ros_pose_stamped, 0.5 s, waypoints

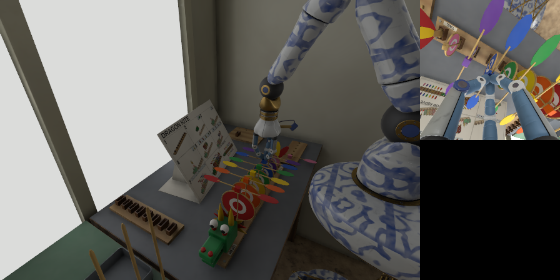R 408 -65 159, 1 0 -100, 0 100 0, 1, tips 0 -8 147, 7 4 148, -8 5 147. Base. Camera 186 618 592, 50 -73 -46, -84 -55 -4
pose: {position: {x: 0.4078, y: -0.0653, z: 0.1585}, orientation: {x: -0.001, y: 1.000, z: -0.002, w: 0.003}}
gripper: {position: 0.0006}
thumb: {thumb_x: 0.0000, thumb_y: -0.0082, thumb_z: 0.1472}
index: {index_x: 0.0068, index_y: 0.0039, index_z: 0.1479}
middle: {middle_x: -0.0076, middle_y: 0.0046, middle_z: 0.1473}
base: {forward: 0.0000, left: 0.0000, turn_left: 0.000}

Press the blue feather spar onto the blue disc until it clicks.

pose: {position: {x: 0.4077, y: -0.0643, z: 0.1337}, orientation: {x: -0.001, y: 1.000, z: -0.002, w: 0.003}}
gripper: {position: 0.0380}
thumb: {thumb_x: 0.0000, thumb_y: 0.0258, thumb_z: 0.1209}
index: {index_x: -0.0317, index_y: -0.0183, index_z: 0.1063}
middle: {middle_x: 0.0301, middle_y: -0.0177, middle_z: 0.1072}
